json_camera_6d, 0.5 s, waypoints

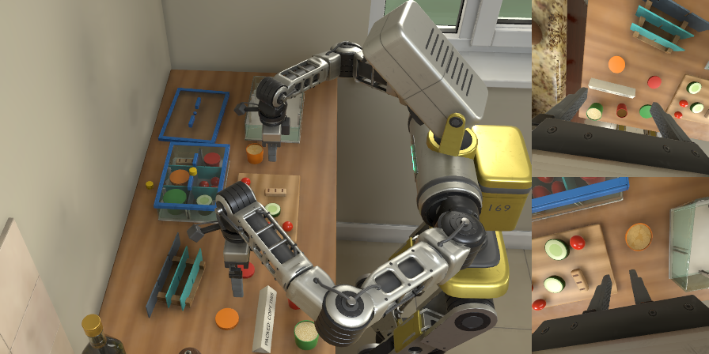R 18 -68 1770, 2 66 75, 6 -75 66, 32. L -52 190 1391, 2 69 72, 7 -72 69, 110. Base. Camera 1305, -2 -69 -72
{"right": {"position": [0.018, -0.068, 1.770], "rotation": [-0.998, -0.030, 0.052, 0.057, -0.747, 0.663], "gripper": 0.032}, "left": {"position": [-0.052, 0.190, 1.391], "rotation": [-0.997, -0.039, 0.063, 0.072, -0.718, 0.692], "gripper": 0.110}, "base": [0.000, 0.000, 0.000]}

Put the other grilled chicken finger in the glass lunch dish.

{"right": {"position": [0.024, 0.009, 1.715], "rotation": [-0.999, -0.020, 0.041, 0.042, -0.720, 0.692], "gripper": 0.032}, "left": {"position": [-0.052, 0.191, 1.391], "rotation": [-0.997, -0.039, 0.063, 0.072, -0.719, 0.692], "gripper": 0.110}, "base": [0.000, 0.000, 0.000]}
